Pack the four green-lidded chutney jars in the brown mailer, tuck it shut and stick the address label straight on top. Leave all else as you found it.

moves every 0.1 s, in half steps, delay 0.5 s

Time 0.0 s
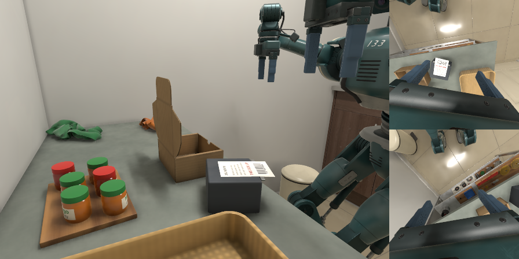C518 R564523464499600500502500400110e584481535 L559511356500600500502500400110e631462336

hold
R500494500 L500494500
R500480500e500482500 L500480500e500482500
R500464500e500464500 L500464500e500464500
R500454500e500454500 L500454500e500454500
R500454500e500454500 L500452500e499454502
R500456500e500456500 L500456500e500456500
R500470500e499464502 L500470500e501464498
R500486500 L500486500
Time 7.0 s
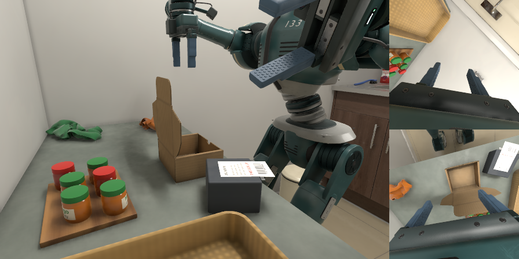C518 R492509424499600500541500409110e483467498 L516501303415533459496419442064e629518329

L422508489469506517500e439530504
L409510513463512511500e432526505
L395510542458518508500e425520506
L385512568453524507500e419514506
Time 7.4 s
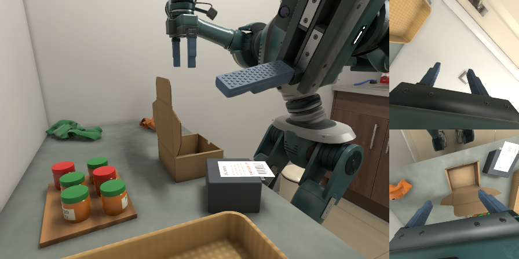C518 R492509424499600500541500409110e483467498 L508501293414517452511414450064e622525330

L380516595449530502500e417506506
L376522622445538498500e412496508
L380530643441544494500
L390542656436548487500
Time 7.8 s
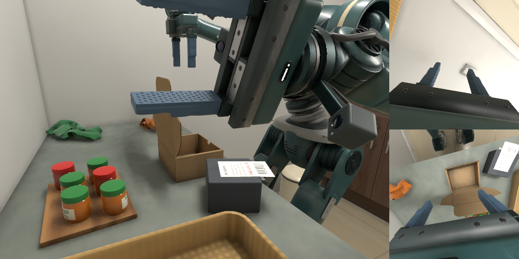C518 R492509424499600500541500409110e483467497 L489503291411492456521406474064e609531331

L402556663434550481500e416466509
L421568656431550478500e419462512
L437584644430550474500e422458515
L457590616430546468500e428452515
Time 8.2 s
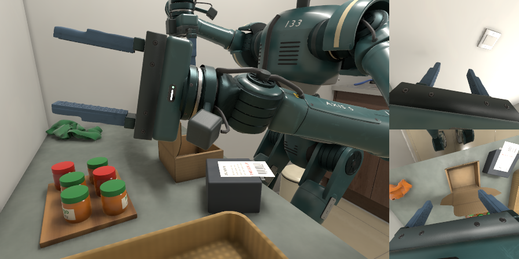C518 R492509424499600500541500409110e483467497 L462507313403479484520402507064e591533332

L472594586430540465500
L485590554431534467500
L496584524432528465500
L503570494437522467500e455450519
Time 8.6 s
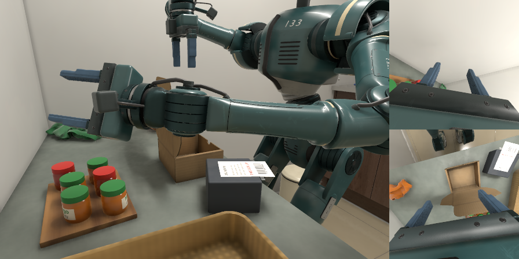C518 R492509424499600500541500409110e483467498 L442519347404496527517414548064e572527335

L507554473439516470500e460456519
L509540460445510473500e467458518
L509524452451506476500
L507514453461504480500
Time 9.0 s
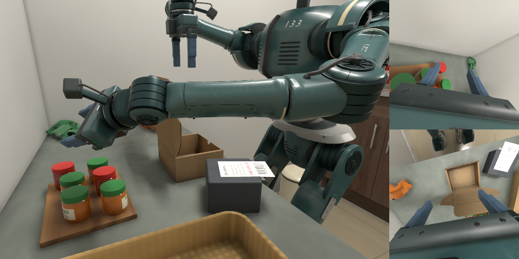C518 R492509424499600500541500409110e483467497 L437539363419538544518444581064e558516339

L507506459470502484500
L507502468477500488500
L504498479485498493500
L501500493
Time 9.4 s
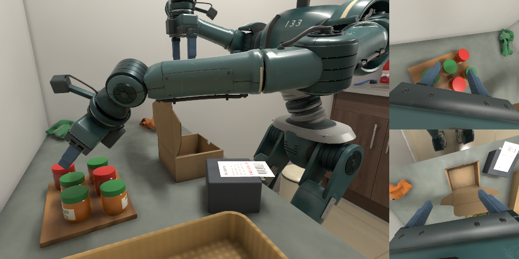C518 R492509424499600500541500409110e483467497 L438550357435571528519480596064e550506343

hold
hold
hold
R470502495496516501500 L496534496500492500500
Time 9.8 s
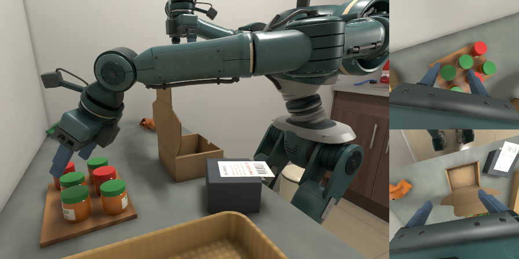C518 R492509424499600500541500409110e483467497 L440551349443581512519499598064e546500346

R439506492490534501500 L493564490500484500494
R424512488487544498500 L494556491500486500500
R422514487487548498492 L499530499
R425516484486550500500 L500526500
R431520481486548500489 L500534500
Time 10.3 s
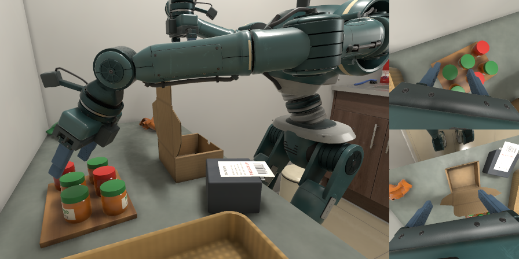C518 R492509424499600500541500409110e483467498 L440551348444582511519500598064e546500346

R434526478486548497500 L500534500
R439528473484548496493 L501532501
R447532471484548496500 L500522500
R449536468485548493493 L500514500500500500480
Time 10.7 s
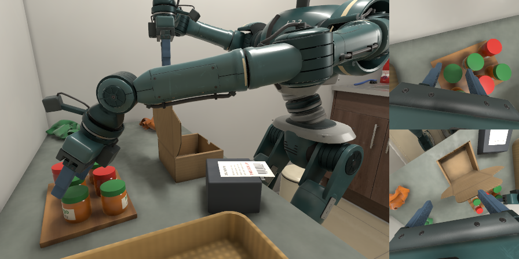C518 R477511422499600492512492401105e481470500 L439562347443582506510500599058e544504348

R455540466483548491500e496522484 L500506500
R459544464483546491493e497518483
R462546461485546490500e499526482
R466548460483546489493
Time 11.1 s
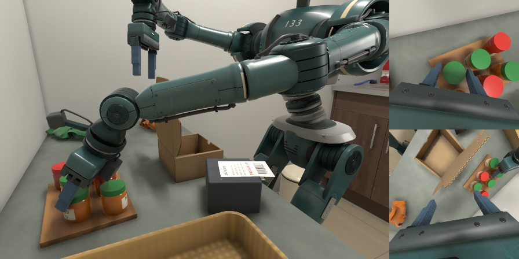C518 R465515418497599483480483404090e480474499 L439568347443582506510500599058e544508350

R469550457483546489500
R472552457483546486500 L500496500
R474556456483546483500 L500472500
R475556457482544484500 L503444500
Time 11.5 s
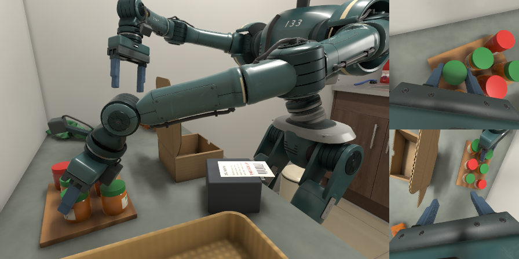C518 R454523410495596473446474420076e480479496 L439571347443582506510500599049e543509351

R478554457482544484500 L520422506500498500500
R479556456483544483497 L542416515500496500500
R481558455482542481500 L566424516500492500500
R482556459480542480500 L586442516500490500500
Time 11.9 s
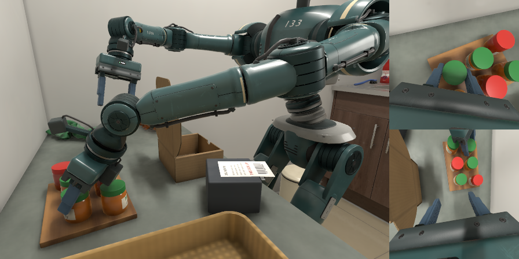C518 R446535400493592462417474451066e479486490 L439571347443582506510500599048e543509351

R485556465482542479500 L597456516500490500500
R489554469483538480500 L605466515501490499500
R493532482489522489500 L609478514501490499500
R497510494 L609486517501490499500
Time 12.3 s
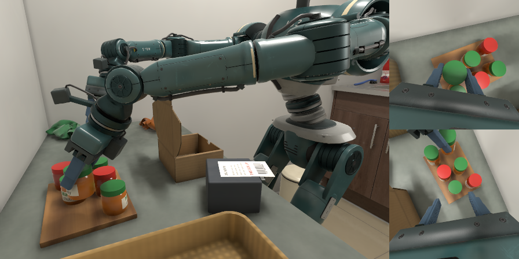C518 R441546392491589454404480480066e481495482 L442558348443582505509500600048e549500342

L607492521500488500500
R499500501500500500500 L606498528500486500500
L597508542501484499500e550498488
L587514560501482499500e523502495
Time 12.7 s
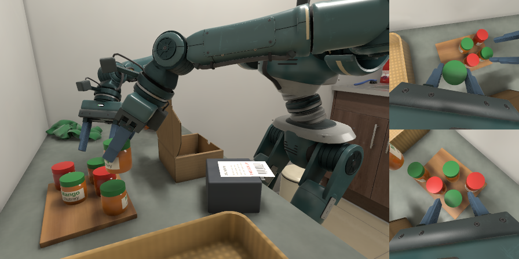C518 R437560383490583445401498516063e484504475 L464546352442582500501500600048e566491329

L560516578500482500500e482504504
L537520595500480500500
L509520603500482500500
L488516605500482500500
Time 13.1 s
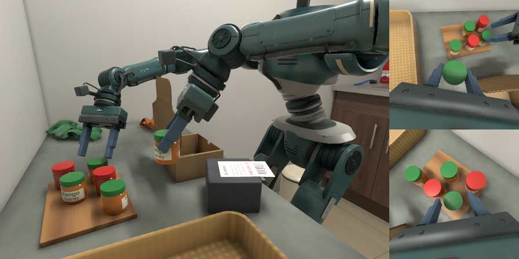C518 R436561382489582444402500519063e484506474 L487544356442582495492500600048e584490323

L471516602501484499500e375512567
L461514597500484500500
L457512579500484500500
L461510560501486501500
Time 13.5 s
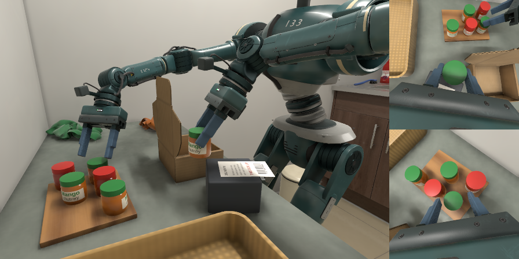C518 R437561382489582444402500519063e485506474 L501547372444582487478500598048e581491323

L476506532501492501500
L493500510
hold
L500500500
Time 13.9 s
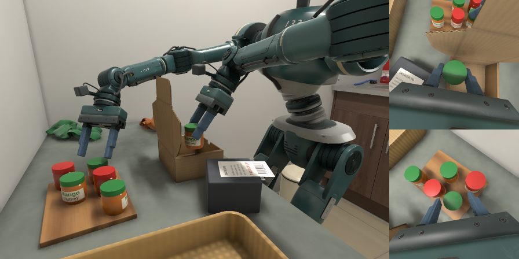C518 R436561382489582444402500519063e484506474 L496551394446582480466500594048e555495337

R501500499 L499504499
R504502496 L499522493
R509506492 L499542487
R507520493 L494560489
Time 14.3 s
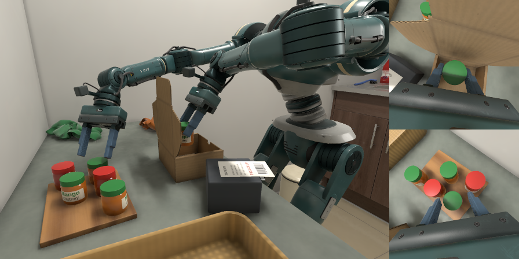C518 R436561382489582444402500519063e484506474 L490552402448582477459500591048e546497345

R504532496 L490566493e500530506
R501536499 L490562496e497524508
R501530501 L492548497
R501522501 L496532499
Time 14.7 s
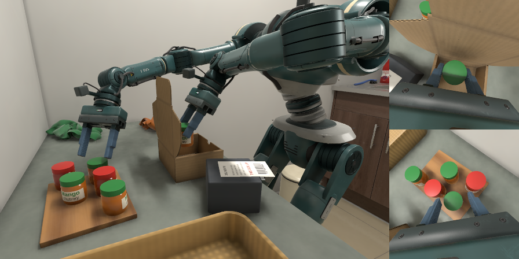C518 R437561382489582444402500519063e485506474 L490553402447582477459500591048e546498345

R500516500 L499520499
L500510500
R500500500
hold
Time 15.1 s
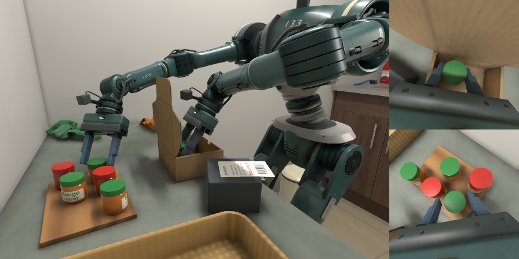C518 R438567380489582444402500519063e486509472 L488568399448582477459500591048e546505346

R500500500500500500474 L500500500500498500510
R500500500 L500500500500498500506
hold
hold
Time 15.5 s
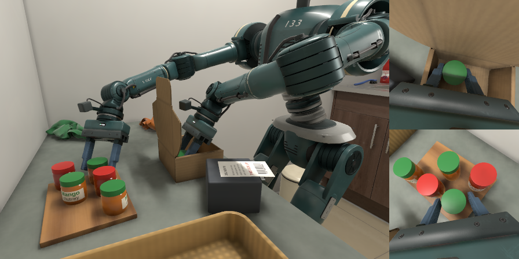C518 R438570380489582444402500519063e487511471 L487573399448582477459500591048e547508346

hold
hold
R500484500 L503484500
R500458500 L507456501
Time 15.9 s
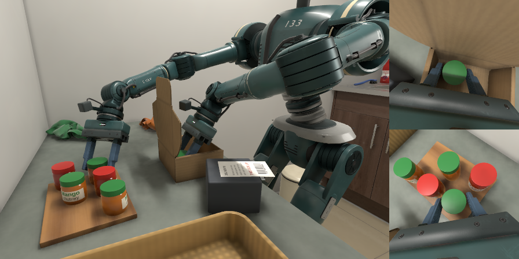C518 R438570380489582444402500519057e487511471 L487573399448582476459500591055e546508347

R497428511500504500500 L513428502500502500500
R497414531500512500500 L518410499499504501500
R500410554500516500500 L524404485499506501503e523442469
R505416568500518500500 L529410463500510503500e546440452
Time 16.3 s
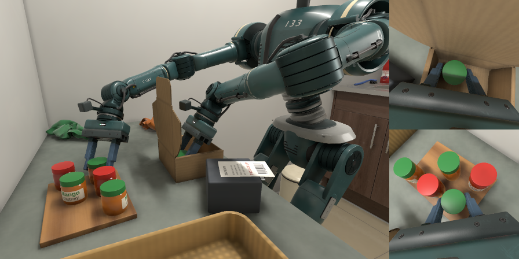C518 R438570380489582444402500519049e487511471 L488573399448582476459500591054e546508347

R512422575500518500500 L529414447499512504500
R518426578500518500500e491442593 L523418438499512504500
R522428582500520500500e499438591 L509422429499512504500
R528432582499522499500 L494430422499512504500
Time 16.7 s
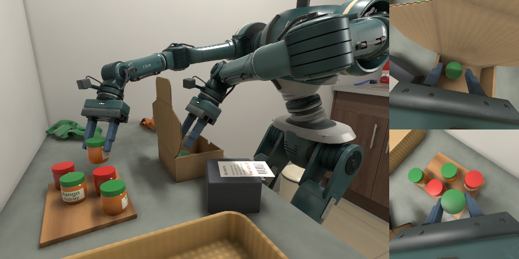C518 R438555385486582445403500525049e482503478 L491557399447582477461500592056e548501344

R536438582500522497500 L472446421499512504503
R542440582501524499500 L444464423499512504500
R552448578501526499500 L423490436499510504504
R563456576500530500500 L410512448497506503500
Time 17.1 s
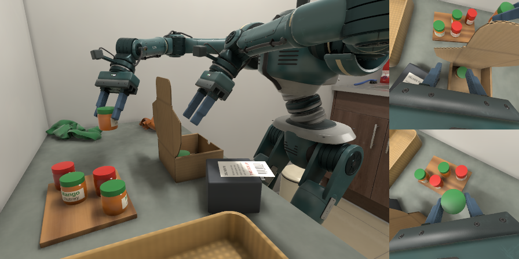C518 R441538402478582447407499538049e478490499 L496538387442580482469499595057e561489333

R574470567500534500500 L404528462497504503500e457512517
R586486553501538499500 L401538474499504501500e447512524
R592512530501538499500 L401548482500504503500
R590538506500536500500e490486456 L404552488
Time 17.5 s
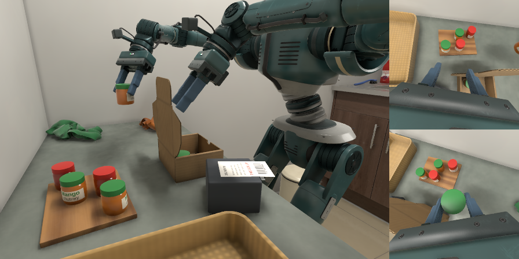C518 R450525420469582451416500554049e481480517 L488528371438577487478499598062e575485326

R581560482500534500500e478494421 L405556492499502501500
R563576464500528500500e474510397 L405556495499502501500
R546584452501522499500 L409560499499502501500
R533586445500518500500 L411562503499502501500
